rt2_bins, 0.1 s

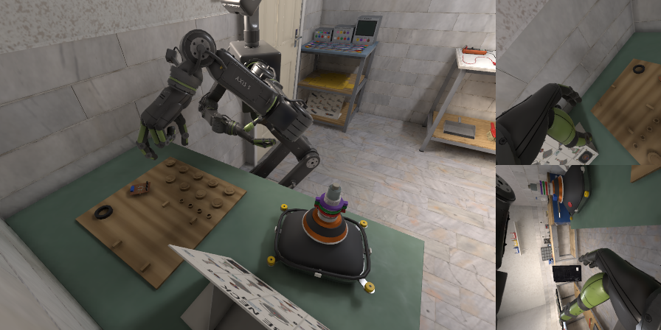R 15 257 173, -93 11 34, -12 80 -59, 96, tips 15 -12 123, 21 106 124, 4 106 125, -13 107 122, -28 104 102. L 356 585 353, 0 0 -100, -90 -43 0, 63, tips 15 -8 125, 24 -86 125, 6 -86 126, -10 -40 66, -21 -39 59. Base. Camera 259 1069 650, -14 -77 -62, -98 21 -3

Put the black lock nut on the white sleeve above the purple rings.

0 128 127 128 128 128 128 0 128 128 128 128 128 128 128 128 128 128 128 128 128 128 128 128 127 128 128 128 128 87 128 128 128 128 128 128 128 128 128 128 128 128 128 128 128 131 126 123
